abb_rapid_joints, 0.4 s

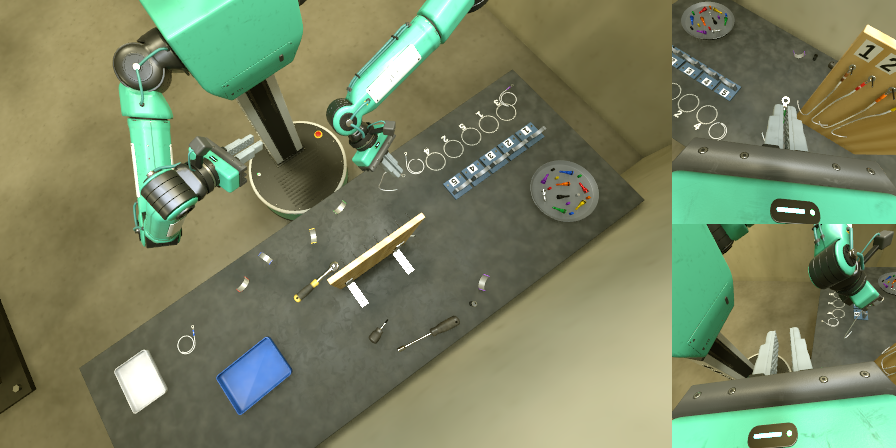R joints 53 35 -16 120 -58 94 -26, 420 -135 550, -27 84 -48, 95 31 1, 16. L joints 107 28 -111 118 54 -91 -63, 606 132 370, 67 30 -68, 40 -92 0, 4. Torso joints 789. Base. Camera 818 -134 1183, -22 7 -97, 57 82 -8
T_ROB_R: MoveAbsJ [53.3,35.4,-15.8,119.5,-57.8,94.4,-25.6], vmax, fine, tool0;
T_ROB_R: g_MoveTo 16.1;
T_ROB_L: MoveAbsJ [107.2,28.0,-111.4,118.2,53.9,-91.3,-63.2], vmax, fine, tool0;
T_ROB_L: g_MoveTo 3.6;
Set_torso [788.7];
Set_base [0.0,0.0,0.0];

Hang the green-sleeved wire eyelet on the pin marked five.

T_ROB_R: MoveAbsJ [53.2,35.4,-15.8,119.4,-57.7,94.4,-25.7], vmax, fine, tool0;
T_ROB_L: MoveAbsJ [104.3,22.5,-116.8,122.3,19.9,-80.0,-67.2], vmax, fine, tool0;
T_ROB_L: g_MoveTo 0.0;
Set_base [0.0,-0.1,0.0];
